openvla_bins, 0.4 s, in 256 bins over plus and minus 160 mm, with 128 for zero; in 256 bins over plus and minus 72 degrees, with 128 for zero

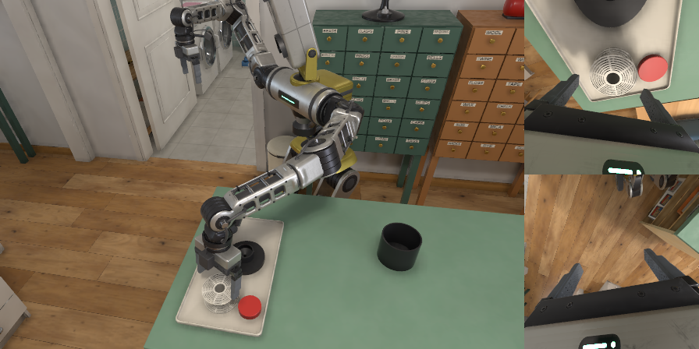R -270 -382 1331, 4 79 62, 55 50 -67, 110. L -111 264 865, -7 85 52, 76 38 -53, 110. Base. Camera 816, -4 -79 -62

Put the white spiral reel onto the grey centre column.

128 128 128 128 128 128 255 129 129 130 128 128 128 255 128 128 128
